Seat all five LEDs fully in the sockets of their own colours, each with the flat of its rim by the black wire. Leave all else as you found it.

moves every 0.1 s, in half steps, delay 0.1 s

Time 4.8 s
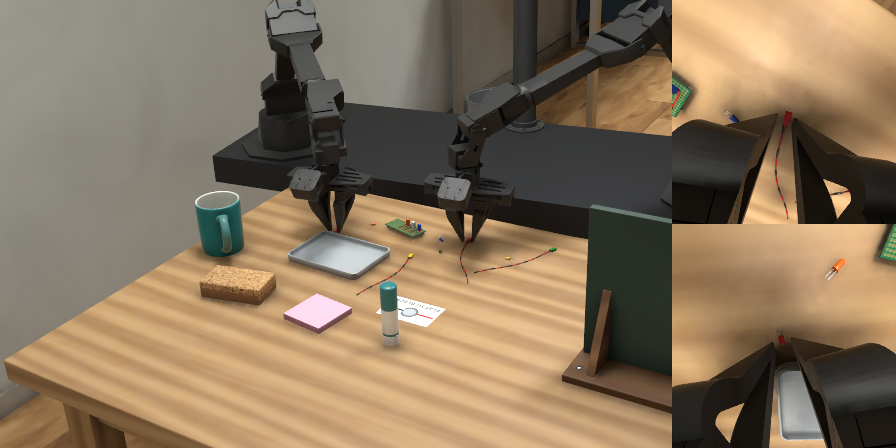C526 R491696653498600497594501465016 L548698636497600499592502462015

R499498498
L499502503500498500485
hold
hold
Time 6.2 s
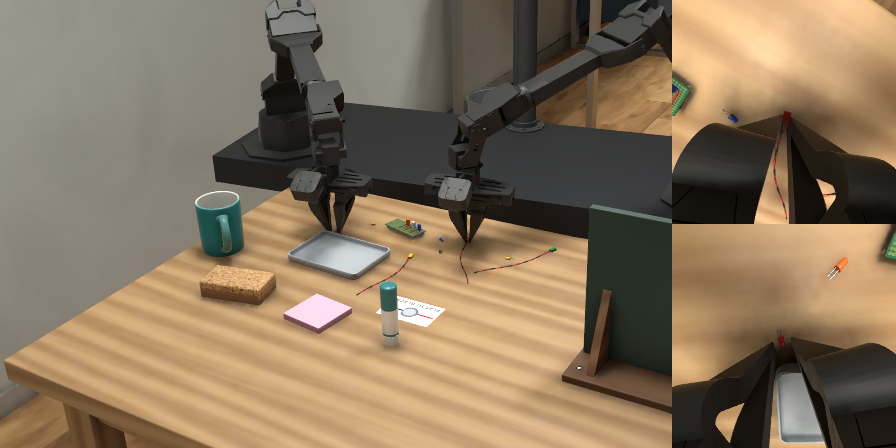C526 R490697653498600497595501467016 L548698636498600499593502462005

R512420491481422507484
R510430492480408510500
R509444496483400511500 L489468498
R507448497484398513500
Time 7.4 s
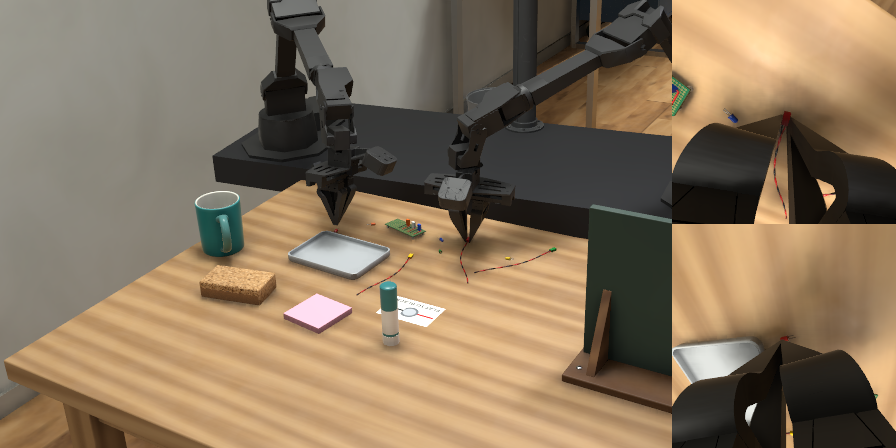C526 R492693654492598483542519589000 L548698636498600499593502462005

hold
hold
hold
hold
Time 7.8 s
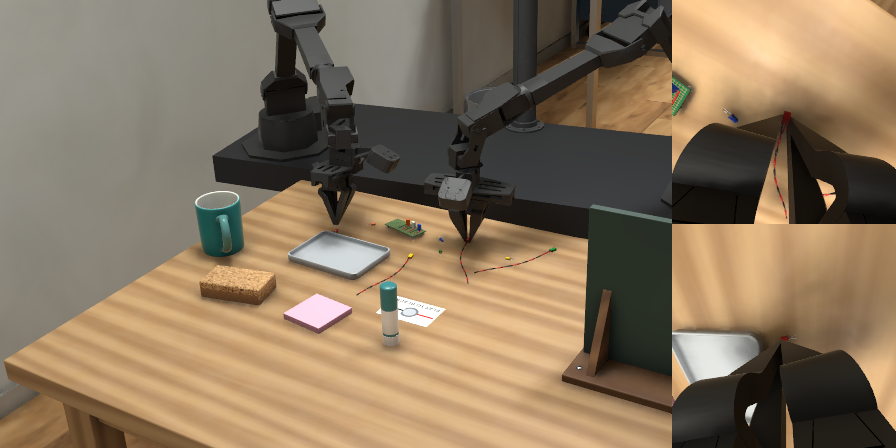C526 R493693654492598481533520592000 L548698636498600499593502462005

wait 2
R500480496493502498500
R496504495496504501500
R497512497
R497514499498502501500
R498514501
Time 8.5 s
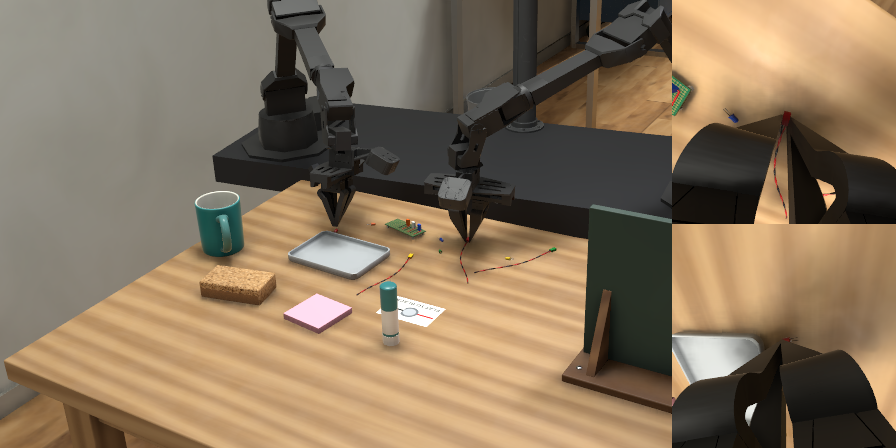C526 R492695654491598481535521591000 L548698636498600499593502462005

hold
R505498496
R509494495497500499500
R512492491
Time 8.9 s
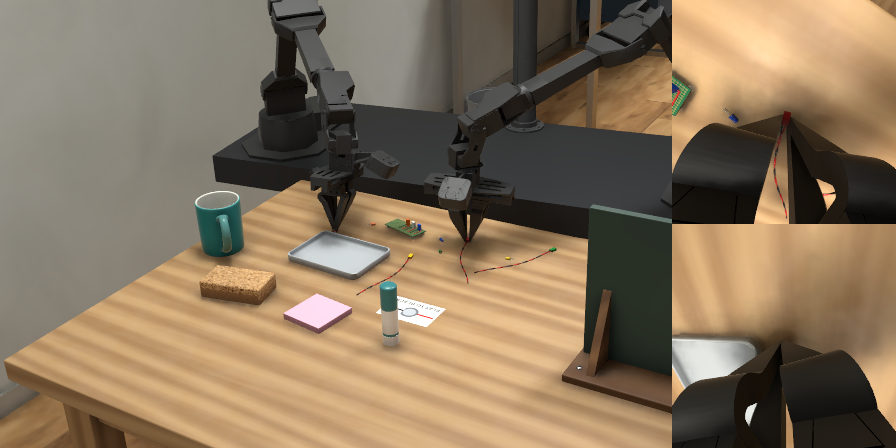C526 R492695654491598481535521591000 L548697636498600499593502462005

R513492490
R515492490
R513492490
hold
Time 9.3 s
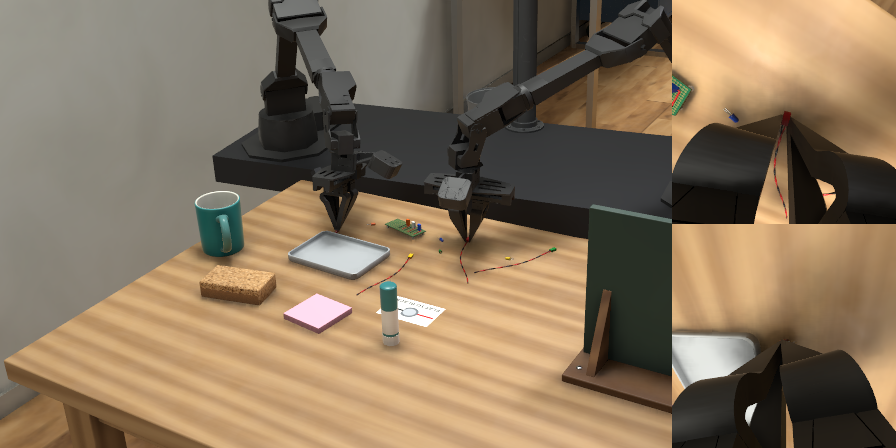C526 R493695653491598480534522591000 L548697636498600499593502462005

hold
hold
hold
hold
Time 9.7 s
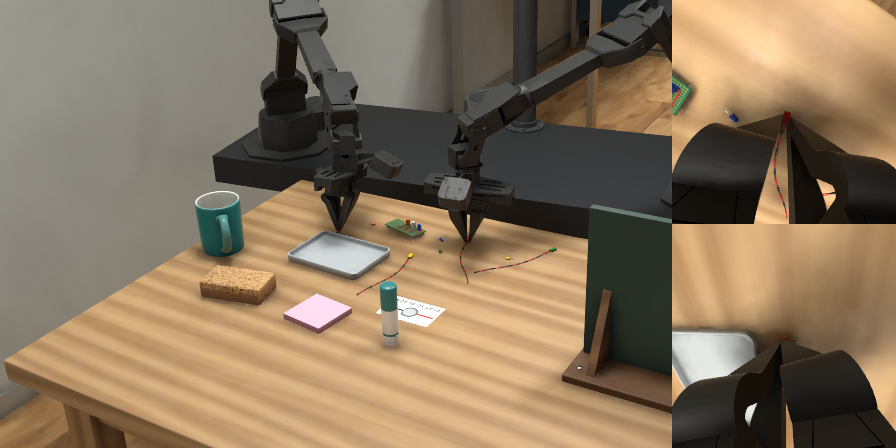C526 R494695653491598480534522591000 L548697636498600499593502462005

R503458490492514495500
R499432487488530492516
R498442490490554487500
R496460491492574484500
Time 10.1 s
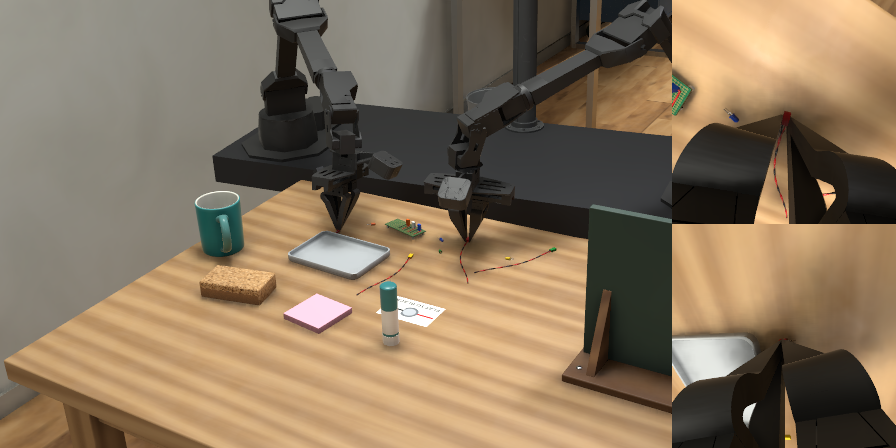C526 R494695653491598481543521588014 L548697636498600499593502462005

R496470489492590479500
R495474487491598478500
R496478489492600479500
R496484489492600479500
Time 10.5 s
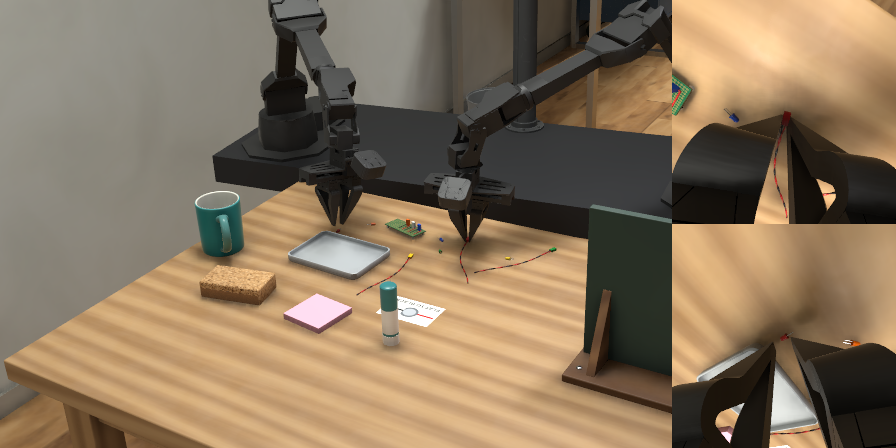C526 R493692653492598483581516556016 L548697636498600499593502462005

R496486491495600481500
R496488491495598481500
R496488491495592482500
R496488491494584485500
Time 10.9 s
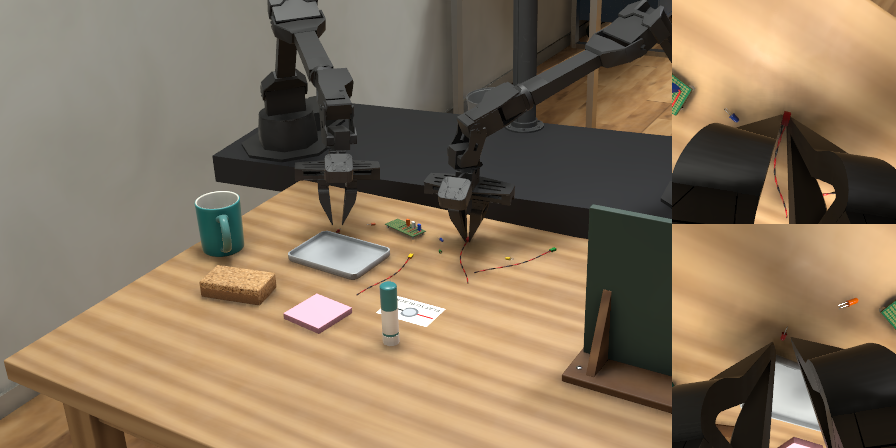C526 R492693653493599486600508504016 L548697636498600499593502462005

R497486493495568487500
R497486493495552491500
hold
R499486492497516497500
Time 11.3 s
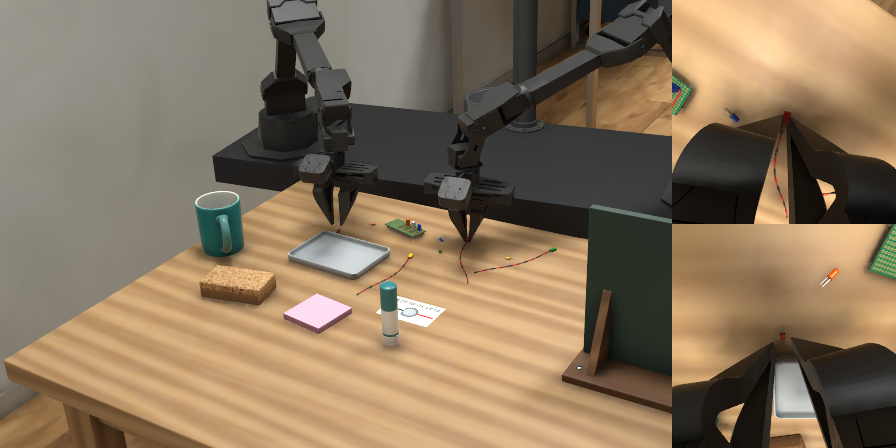C526 R492693653493599487595502468016 L548697636498600499593502462005

hold
hold
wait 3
R496496491506510493500
R495506491515518488500
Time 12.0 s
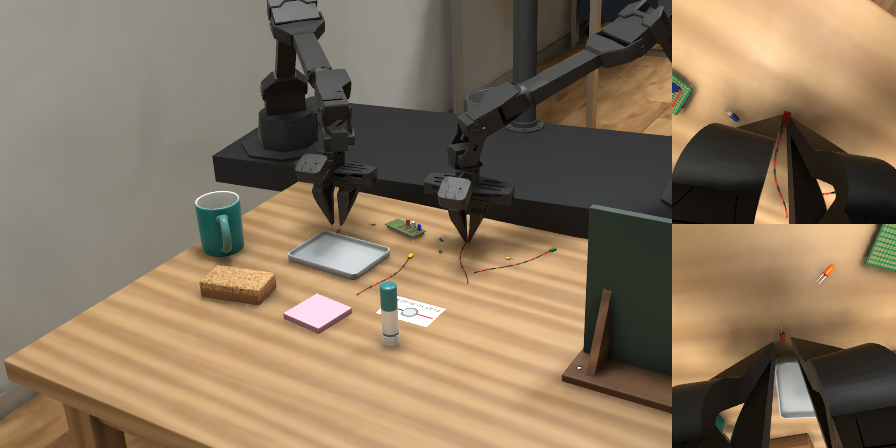C526 R492693653493599488593502464016 L548697636498600499593502462005

R493516494515520490500
R494518496
R499510496503508497500
R500500494
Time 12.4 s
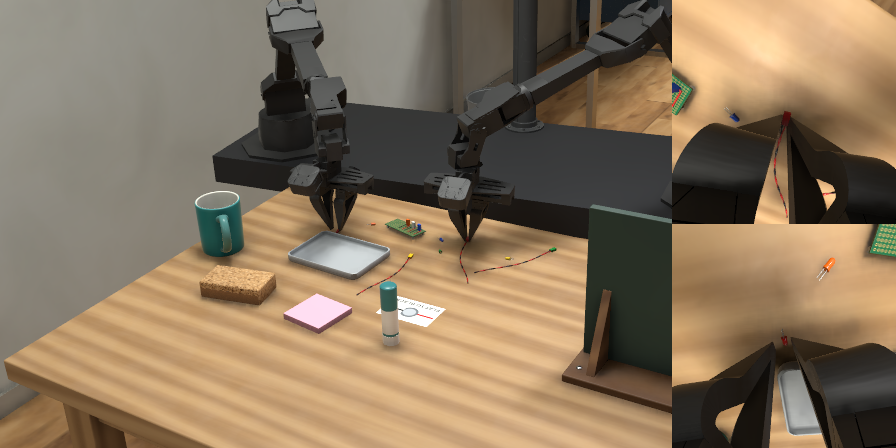C526 R491696653497600496590501457016 L548697636498600499593502462005

hold
hold
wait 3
R502492489497500499496
R503490486496500500500
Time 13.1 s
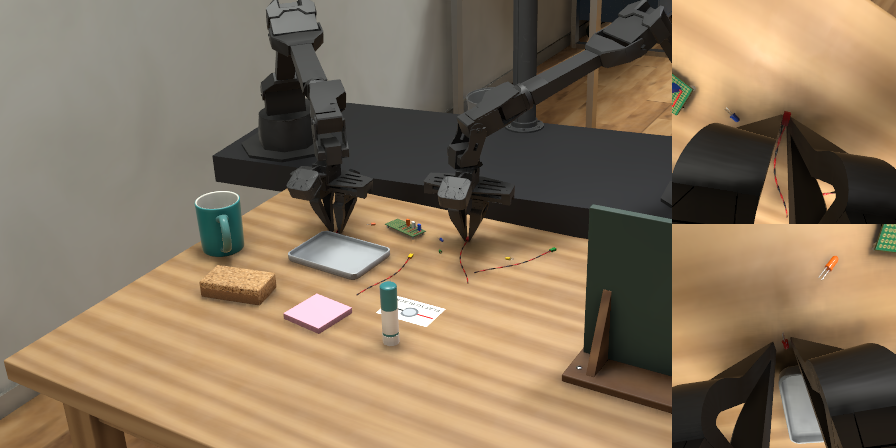C526 R491697653497600497590501456016 L548697636498600499593502462005

R503490486
R501492487
hold
hold
hold
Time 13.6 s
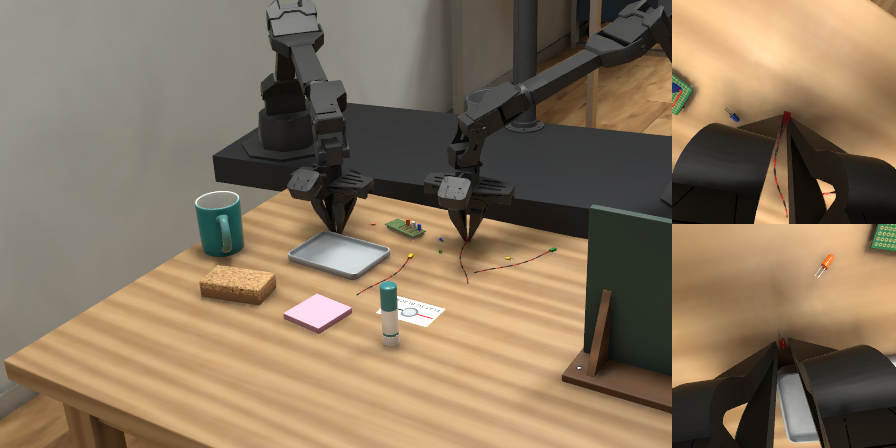C526 R492697653497600497590501456012 L548697636498600499593502462005

hold
hold
R501492491496500500489
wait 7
R500438489492506495500 L484430504496500512500
R503386490487514488500 L478388509495498521500
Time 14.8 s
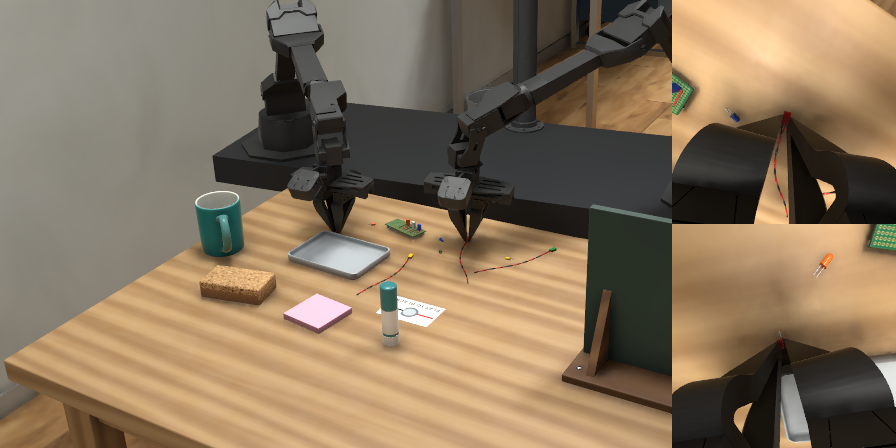C526 R492697652498600496590501456005 L548697636498600499593502462005

R513340495486534475500 L461346515492496535500
R525304499486556463500 L442320522490494551500
R536310505493574453500 L417336534491488555500
R541342512508580450500 L392368548495486553500
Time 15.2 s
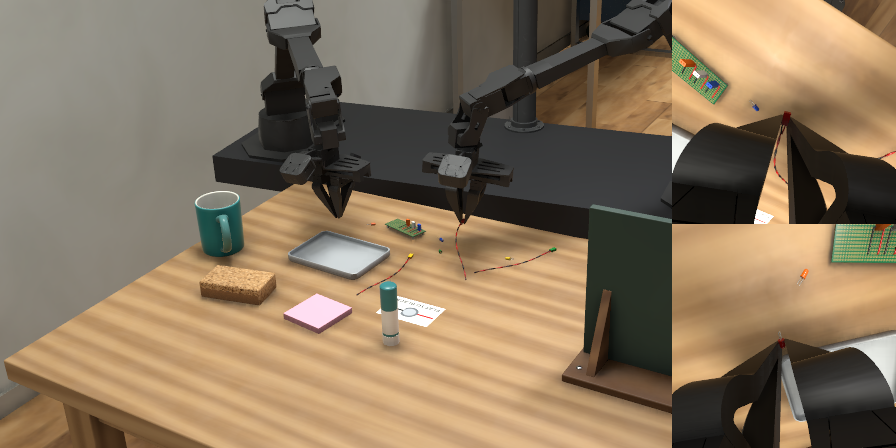C526 R493686653505600496582494443005 L545686637489599497593509464005

R542396514534574450500 L382400554509486550500
R539438513557564448500 L383422558523492547500
R539464513570562447500 L404460550526496539500
R539478513571564447500 L426482542520496531500
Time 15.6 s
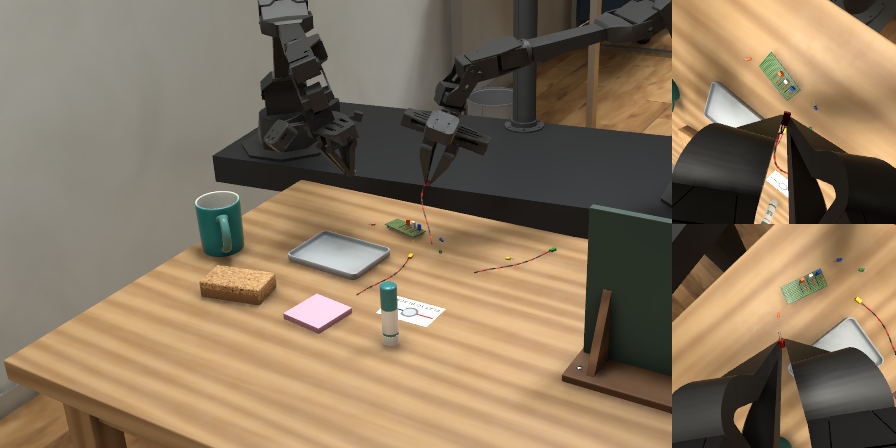C526 R500670656530595504548488413005 L530672645466594498590532472005

R542452514563570448500 L449488528511496524500
R544430515556574450500 L469486519
R546432519557574452500
R547438521559574453500
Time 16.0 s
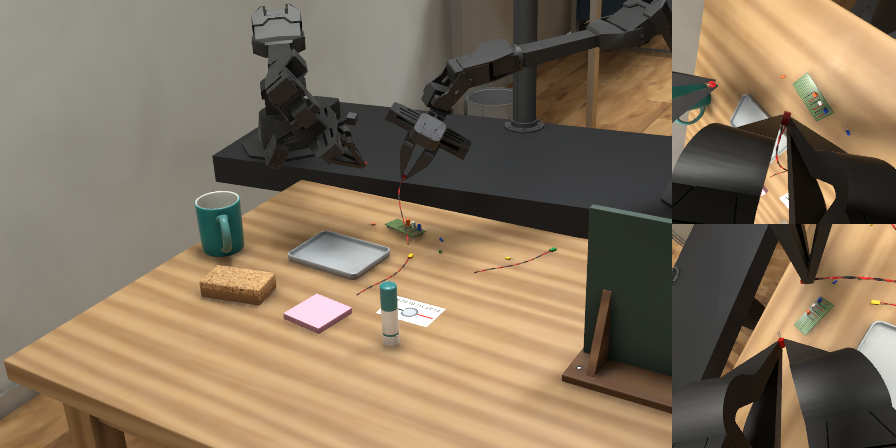C526 R506668658559577521513517402004 L521672649455589505586545477005

R547434521560572455500
R547438521564570454500
R549444522567566452500
R552452523569562452500
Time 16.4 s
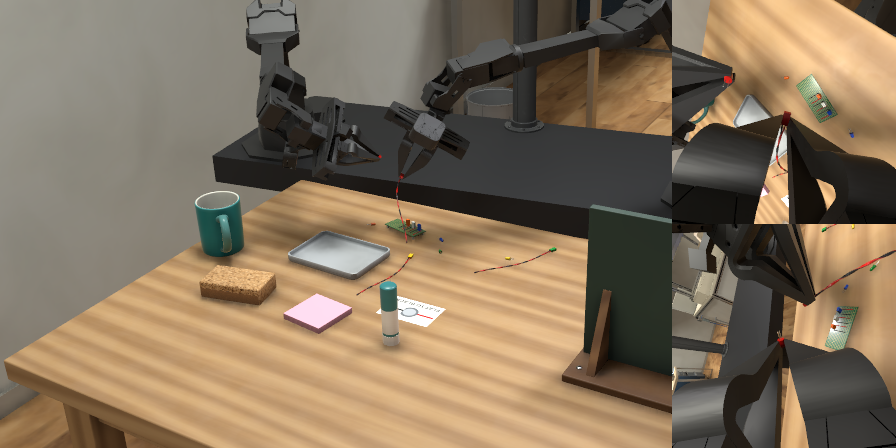C526 R514666662583553519484554418004 L521672650454589505586546477005

R551458521571560451500
R549468522571558451500
R548494520570552454500
R544518513567544457500
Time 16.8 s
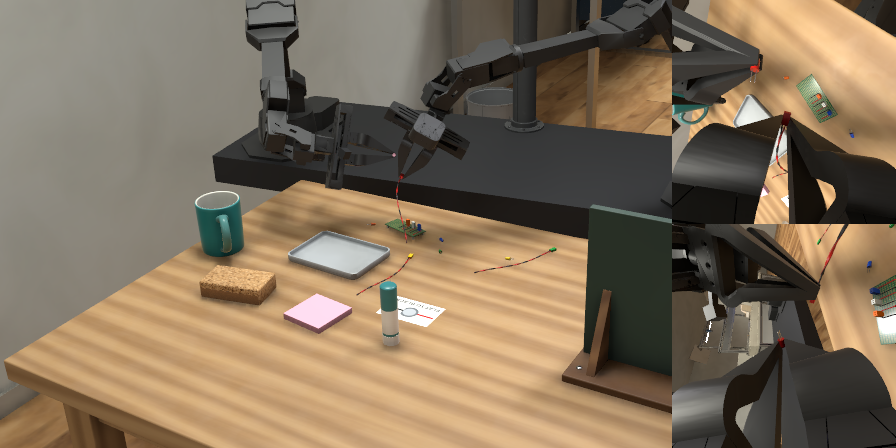C526 R521667665597525505480587456004 L521672650454589505586546477005

R526516490546532469500
R509506469527518481500
R498502467
R497494475502504495500
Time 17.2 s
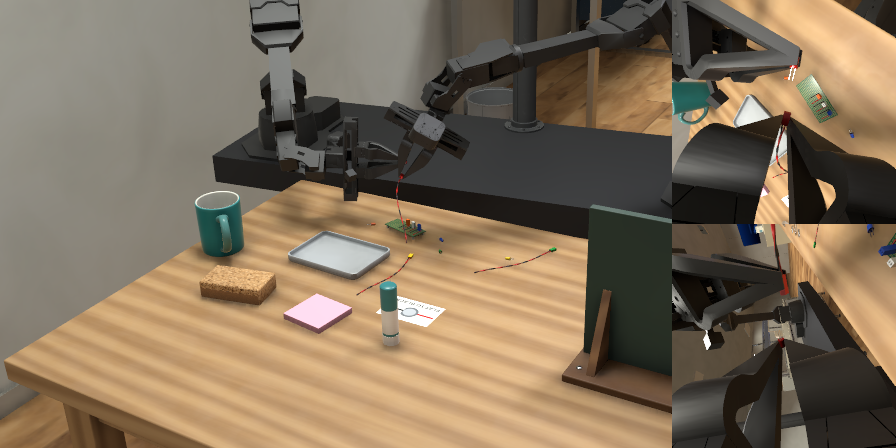C526 R526670665599508491491599487004 L521672650454589505586546477005

hold
hold
hold
hold
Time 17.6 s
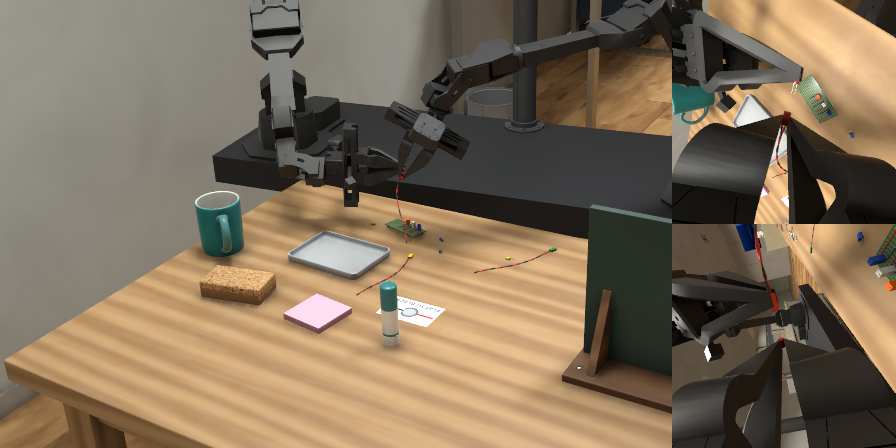C526 R526672663599507490492599490004 L520672650454589505586546477005

hold
R497490486497504497500 L494474502
R496494484497508497500 L494466502498500507500
R495494481497510497500 L494464502
R494492479496510495500
R494490479496508495500
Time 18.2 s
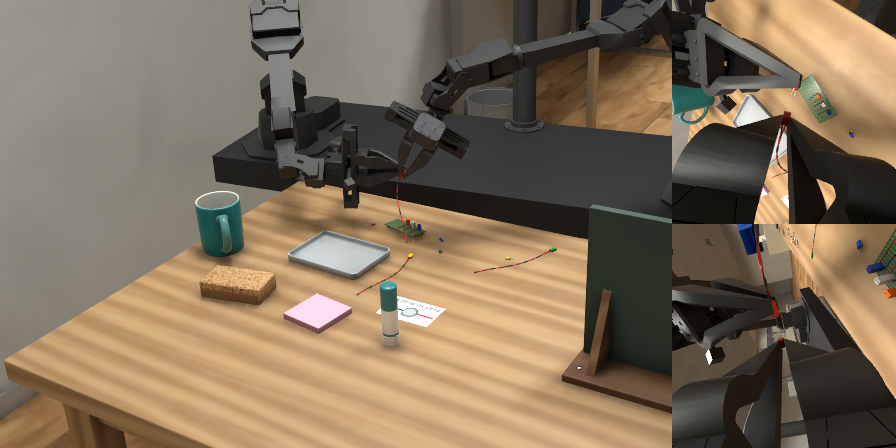C526 R526672661599506487492599489004 L521672650454589505586546477005

R494488479496508495500
R495486481
R497484482
R497486486496502500500
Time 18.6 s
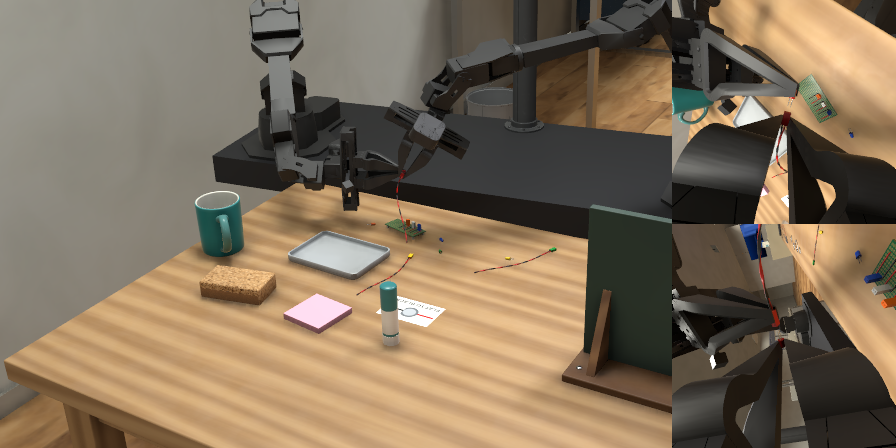C526 R525672660599505484494599490004 L521672650454589505586546477005

R498486488
hold
hold
hold
hold
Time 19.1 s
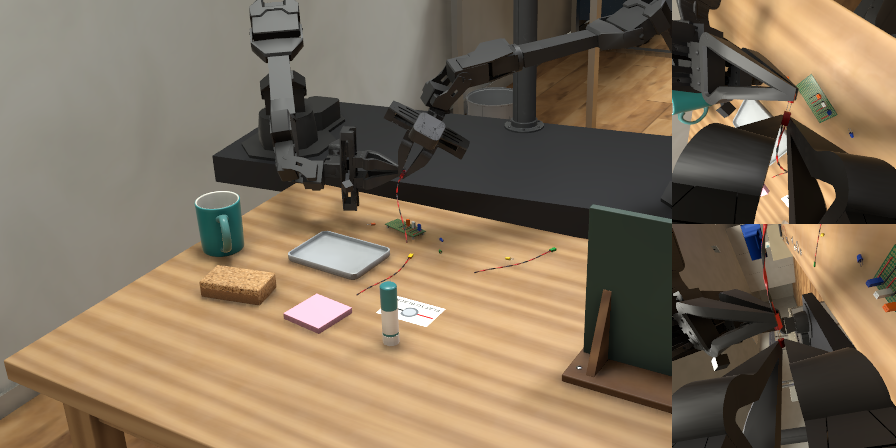C526 R525672659599505484494599489004 L521672650454589505586546477005

hold
R501486491
R503486492496502500500
R502484493
R500482494
R498480494
R498480494495502498500
R500480494
R502482493
R503482492496504500500 L493466505498502507500
R503482490 L494466507
R498482490 L494466511
R495480491497504497500 L492466514500502506500
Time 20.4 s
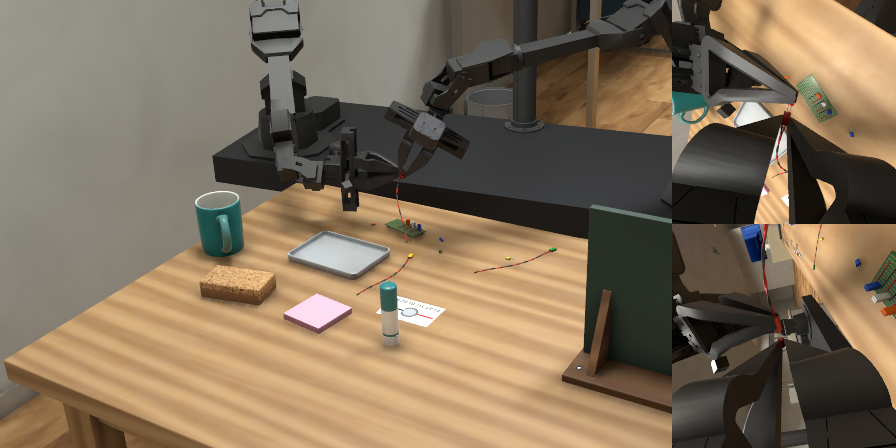C526 R525672658598505483493599489004 L521672650454589505586546477005

R491480488 L493466516
R490480487 L492466518500504506500
R490482487497504499500
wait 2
R490482487496506500500
R492482484
R489480483 L491468521
R486480482496508500500 L490468525501504508500
R483480479496510500500 L490468530503506507500
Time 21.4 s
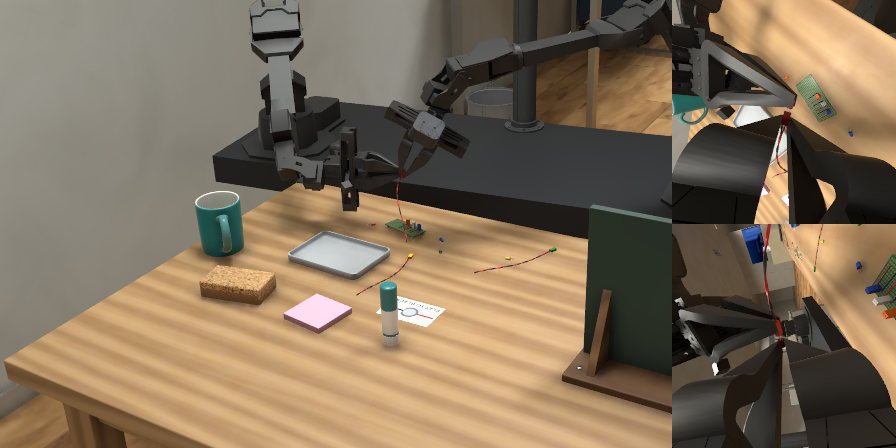C526 R525672658598505482493599489004 L521671650455589505586545477005

R479480474496512500500 L489470539
R474480472496514500500 L489470549502508506500
R469482469496514500500 L489472560502510506500
R460482464496516500500 L489472577504514505500
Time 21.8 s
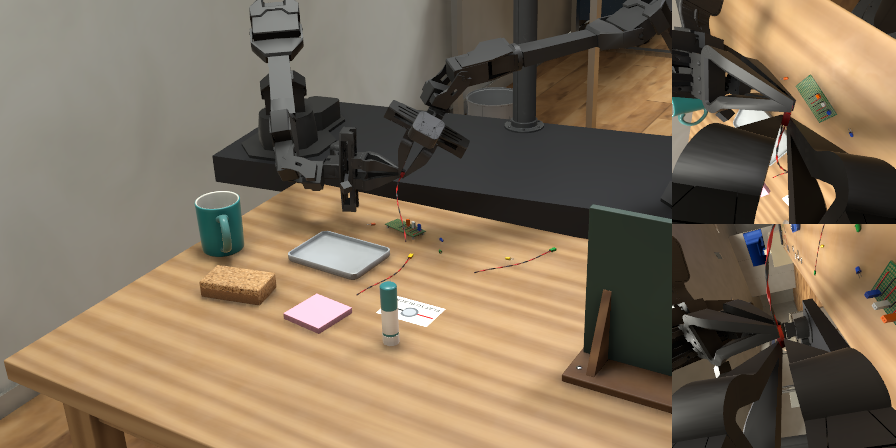C526 R525672657598505480493599489004 L521671650455589505586545476005

R452482461496518500500 L489472592506516504500
R452482459 L488472597
hold
R454480460497518499500
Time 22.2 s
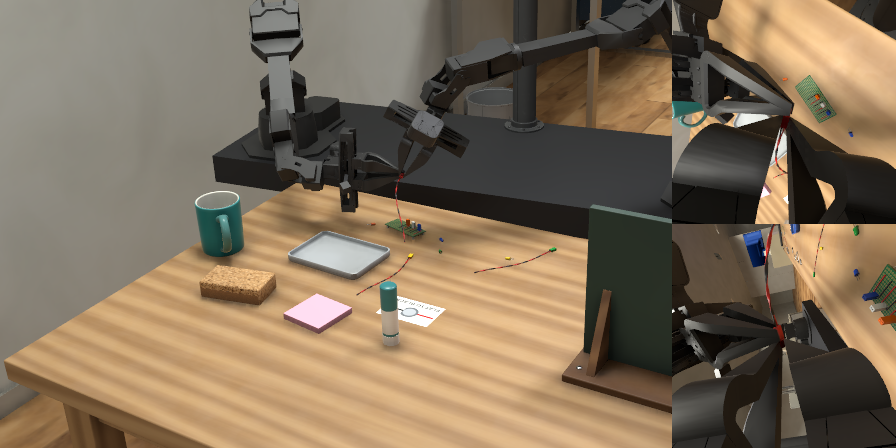C526 R525672657598506480492599488004 L521672650455589504586544475005

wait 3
R480480482496508500500 L488466541505506509500
R504482499496500500500 L489462498504498509500
R508482503496498500500 L489462487502496510500
L490462485
hold
L490464487500496511500
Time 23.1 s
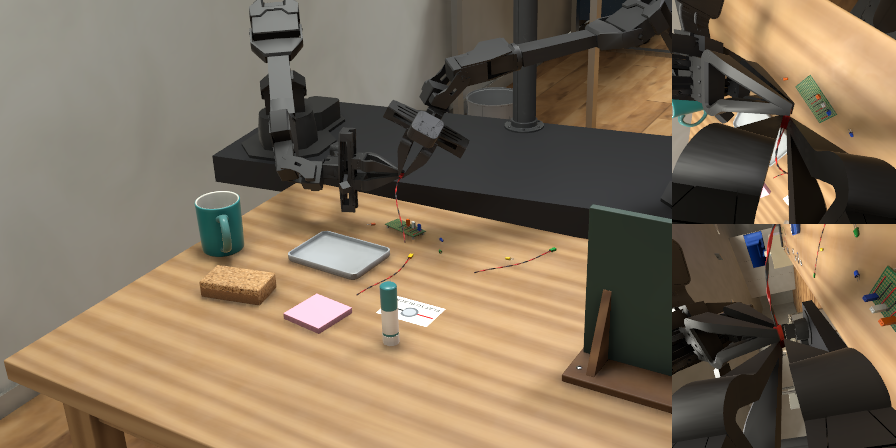C526 R525672656598505479492599488004 L521671650455589505586545476005

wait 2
R507476502494498500510 L490464491
R504470499493500498500 L492464495501498508500
R502468495
hold
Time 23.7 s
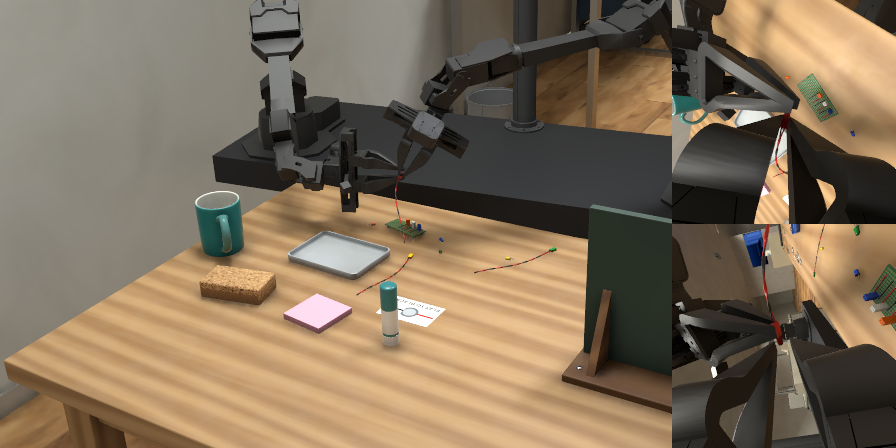C526 R525672657598506480492599488014 L520671650454589505586546477005

L493470498
L493470498498500507500
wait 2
R496460506490502497500
R492454518489502498500
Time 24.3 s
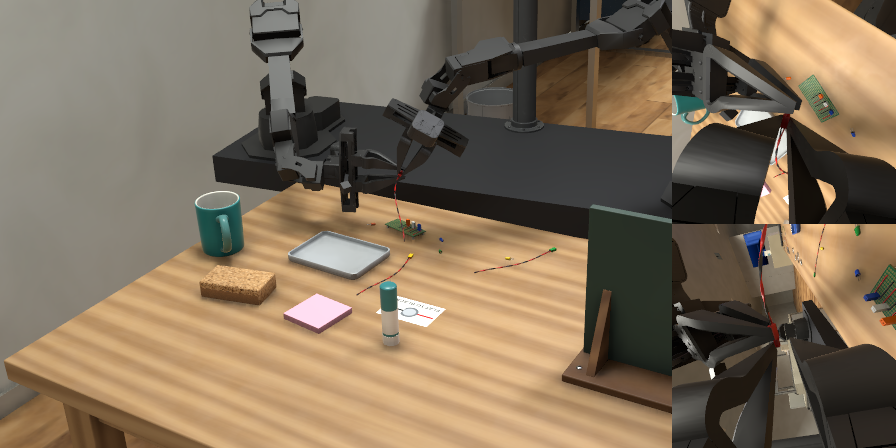C526 R525672657598505480492599488014 L520670650454589505586546477005

R488454530
R488452535
R491452527
hold
